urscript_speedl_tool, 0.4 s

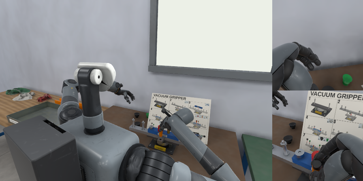R 145 487 760, -52 83 20, 37 0 93, 11, tips 16 33 124, 25 59 126, 6 61 124, -14 43 57. L -49 482 1191, 57 79 -21, -36 1 -93, 64, tips 17 -7 123, 27 -87 125, 6 -87 124, -13 -40 66. Base. Camera 648, 0 31 95, 100 1 0

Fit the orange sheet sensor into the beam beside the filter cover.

speedl(in_tool([-0.005, -0.005, 0.010, -0.03, -0.03, -0.02]), a=5) # right
rq_move(255) # right
set_thumb([0.000, 0.000, 0.000]) # right
set_index([0.000, 0.000, 0.000]) # right
set_middle([0.000, 0.000, 0.000]) # right
set_ring([0.000, 0.000, 0.000]) # right
speedl(in_tool([0.000, 0.000, 0.000, 0.00, 0.00, 0.00]), a=5) # left
rq_move(87) # left
set_thumb([0.000, 0.000, 0.000]) # left
set_index([0.000, 0.000, 0.000]) # left
set_middle([0.000, 0.000, 0.000]) # left
set_ring([0.000, 0.000, 0.000]) # left
set_base([0.000, 0.000, 0.000])
